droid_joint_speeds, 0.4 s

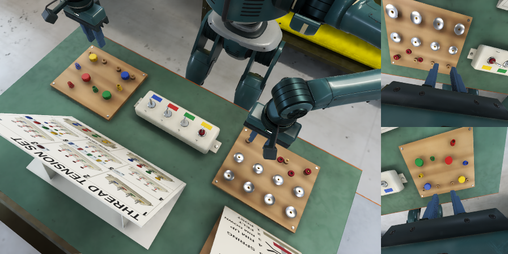R joints 122 64 -113 113 -75 90 -134, 404 -292 149, 0 0 -100, 1 -100 0, 30. L joints 118 57 -116 112 -76 83 -130, 419 260 114, 0 -1 -100, 0 -100 1, 29. Torso joints 360. Base. Camera 733 225 706, -38 -21 -90, -53 85 3

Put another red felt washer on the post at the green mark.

[0.00, 0.00, 0.00, 0.00, 0.00, 0.00, 0.00, 0.73, 0.05, 0.64, -0.01, -0.01, -0.20, 0.24, -0.55, 0.73, 0.000, 0.000, 0.000, 0.000]
